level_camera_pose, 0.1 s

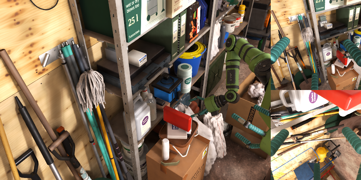R 244 1022 1016, -83 54 16, 56 80 19, 102. L 269 562 517, -54 7 84, 79 -30 53, 102. Camera 1944, -5 64 77, 100 8 0
R561755504417554516556580519102 L567640379446507584579470553102

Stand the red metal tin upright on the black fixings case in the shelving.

R566769508428560535567574512102
